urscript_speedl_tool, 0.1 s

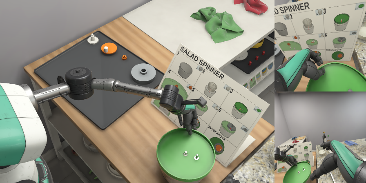R 191 792 363, 3 62 79, 91 -34 23, 96, tips 15 -12 123, 21 106 124, 4 106 125, -13 107 122, -28 104 102. L 211 1030 703, 22 90 -39, -42 -27 -86, 16, tips 15 -31 124, 21 -63 125, 5 -61 125, -13 -57 121, -28 -62 110. Base. Camera 2035, 1 76 65, 100 -1 0

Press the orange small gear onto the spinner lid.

speedl(in_tool([0.000, 0.000, 0.000, 0.00, 0.00, 0.00]), a=5) # right
rq_move(0) # right
set_thumb([0.000, 0.000, 0.000]) # right
set_index([0.000, 0.000, 0.000]) # right
set_middle([0.000, 0.000, 0.000]) # right
set_ring([0.000, 0.000, 0.000]) # right
set_little([0.000, 0.000, 0.000]) # right
speedl(in_tool([0.003, 0.000, -0.003, 0.00, 0.00, 0.00]), a=5) # left
rq_move(207) # left
set_thumb([0.000, 0.000, 0.000]) # left
set_index([0.000, 0.000, 0.000]) # left
set_middle([0.000, 0.000, 0.000]) # left
set_ring([0.000, -0.010, -0.002]) # left
set_little([0.008, -0.039, 0.002]) # left
set_base([0.000, 0.000, 0.00])
